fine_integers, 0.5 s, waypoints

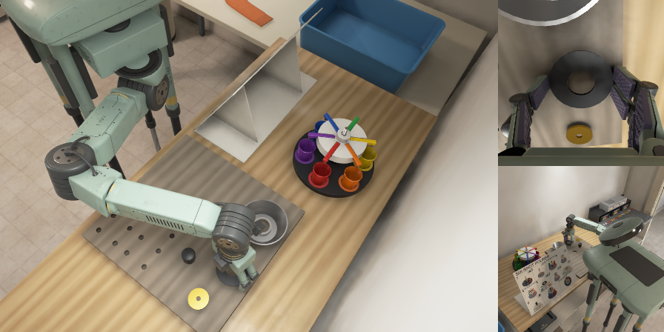R 750 -121 918, 0 0 -100, 100 3 0, 84. Base. Camera 958 -302 1826, -37 37 -85, 67 74 4
75031,-12070,91841,21849,22546,-9,8380,0,0,0

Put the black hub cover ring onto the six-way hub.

75010,-12062,92811,21843,22511,-116,6690,4,-14,0
